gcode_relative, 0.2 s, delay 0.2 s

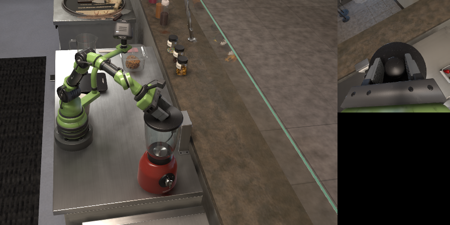R 460 27 391, 74 32 -60, 40 -92 0, 51. Camera 983 -886 1278, -37 67 -65, 84 54 8

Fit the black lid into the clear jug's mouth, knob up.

G91 G1 X0.0 Y0.0 Z0.0 A0.0 B0.0 C0.0 S74.8
